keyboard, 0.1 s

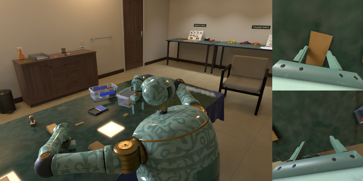R 10 618 1155, 0 100 0, 70 0 71, 80. L -405 787 858, 0 100 0, 95 0 32, 63. Base. Camera 800, -1 38 93, 100 1 0

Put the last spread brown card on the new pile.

L> r4 x5
